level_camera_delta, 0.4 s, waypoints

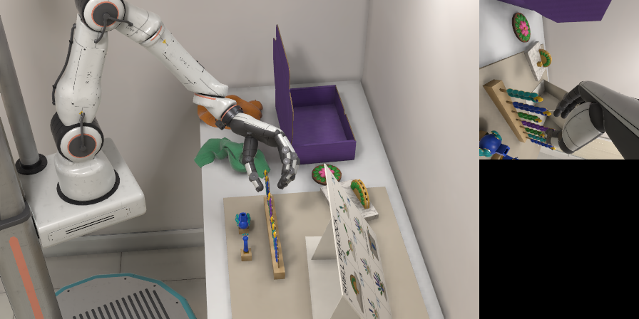R 42 1262 1413, 9 58 -81, 100 -5 7, 40, tips 30 36 177, 30 93 178, 6 102 178, -17 103 172, -39 106 155. Base. Camera 1440, -2 64 77, 100 3 0

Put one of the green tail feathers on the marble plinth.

R497562503498500501499t500500500m500500500l500500500 B500500500
